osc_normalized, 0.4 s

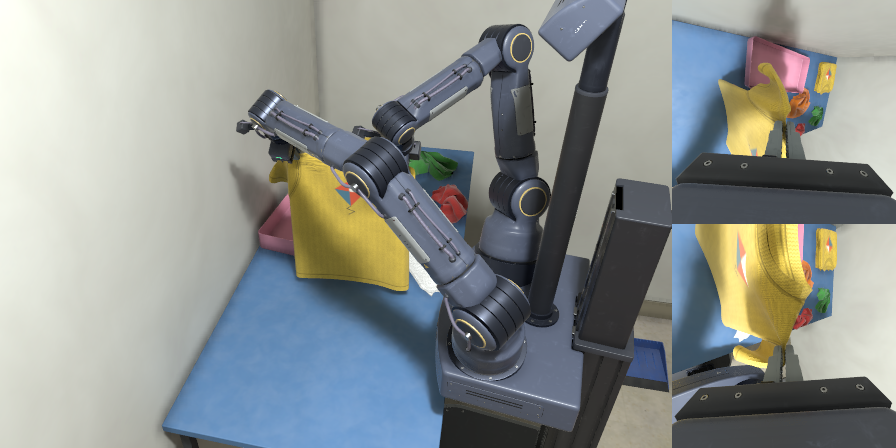R 328 -144 426, 6 -61 -79, 8 -79 61, 4. L 593 -118 425, 6 -60 -80, 8 -79 60, 5. Base. Camera 28 1018 1159, 30 -74 -60, -93 -36 -3

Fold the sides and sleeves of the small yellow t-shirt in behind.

[-0.001, 0.006, -0.004, 0.000, 0.000, 0.000, 0.88, 0.000, 0.006, 0.001, 0.000, 0.000, 0.000, 0.88, 0.000, 0.000, 0.000]
